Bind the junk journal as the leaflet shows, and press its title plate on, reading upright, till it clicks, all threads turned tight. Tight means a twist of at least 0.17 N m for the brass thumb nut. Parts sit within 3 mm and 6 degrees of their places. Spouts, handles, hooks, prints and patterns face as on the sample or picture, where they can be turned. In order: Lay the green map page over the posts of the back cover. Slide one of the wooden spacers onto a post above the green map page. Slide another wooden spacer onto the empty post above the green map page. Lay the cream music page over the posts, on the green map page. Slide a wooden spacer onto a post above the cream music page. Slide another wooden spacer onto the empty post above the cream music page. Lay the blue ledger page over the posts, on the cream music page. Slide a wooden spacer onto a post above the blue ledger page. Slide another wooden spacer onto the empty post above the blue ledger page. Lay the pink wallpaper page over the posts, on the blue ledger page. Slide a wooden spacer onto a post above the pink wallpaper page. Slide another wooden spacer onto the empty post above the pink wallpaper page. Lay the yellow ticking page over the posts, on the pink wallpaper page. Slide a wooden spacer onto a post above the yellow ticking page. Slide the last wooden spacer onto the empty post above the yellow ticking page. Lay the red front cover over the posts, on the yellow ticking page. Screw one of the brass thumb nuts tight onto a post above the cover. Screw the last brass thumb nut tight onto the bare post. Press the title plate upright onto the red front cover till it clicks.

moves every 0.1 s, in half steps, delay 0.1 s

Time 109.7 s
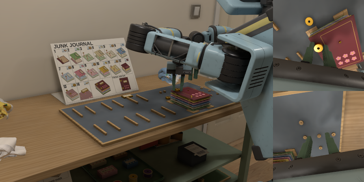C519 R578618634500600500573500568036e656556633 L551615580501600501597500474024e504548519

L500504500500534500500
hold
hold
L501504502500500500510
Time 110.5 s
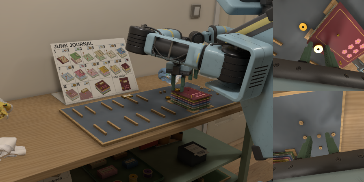C519 R578618634500600500573500568036e656556633 L551616580501600501589500454032e504549519

L499500498500474500500
L498498501500448500500e500488500
L498498501500420500500
L500498500500400500500
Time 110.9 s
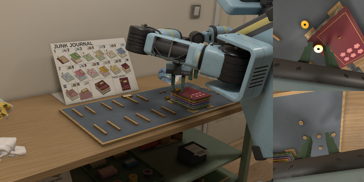C519 R578618634500600500573500568036e656556633 L551615580501600501598500480032e505547519

L499500498500392500500
L497500499500390500500e502490499
L498500501500390500500
L500498500500390500500e503488501
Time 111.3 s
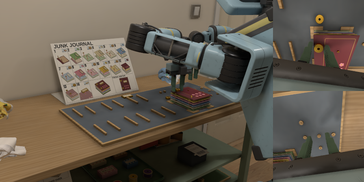C519 R578618634500600500573500568036e656555633 L551615580500600501582499558032e505546519

L501502497500390500500
L500500500500390500500e502490499
L500502500500390500500
L500498500500390500500e502488499
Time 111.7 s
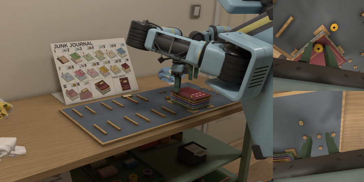C519 R578619634500600500573500569036e656556633 L551616580500600501512499599032e505544519

L500498500500390500500
L500500500500390500500e505484502
L501502497500390500500
L502498499500392500500
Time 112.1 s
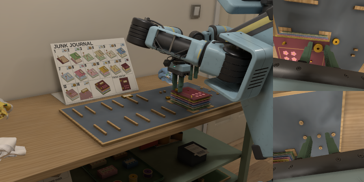C519 R578619634500600500573500568036e656556632 L551616580500600501443500582032e506542519

L500500500500392500500e505484502
L500502500500390500500
L502500499500390500500
L502500499500390500500
